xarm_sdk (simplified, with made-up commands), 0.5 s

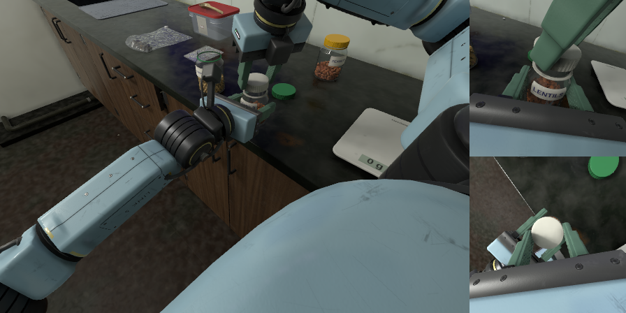R 334 -373 143, 32 -14 -94, -39 -92 0, 49. L 337 -383 84, 13 -97 -20, -99 -13 1, 59. Camera 77 -56 363, 48 -48 -74, -71 -71 0
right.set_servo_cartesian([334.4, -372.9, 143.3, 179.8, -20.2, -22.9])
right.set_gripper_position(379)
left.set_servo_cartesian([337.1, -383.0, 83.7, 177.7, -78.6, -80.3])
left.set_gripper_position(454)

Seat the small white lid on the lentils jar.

right.set_servo_cartesian([333.6, -369.6, 143.9, 179.7, -20.5, -22.9])
right.set_gripper_position(305)
left.set_servo_cartesian([336.4, -382.0, 82.4, 178.5, -78.6, -81.1])
left.set_gripper_position(381)
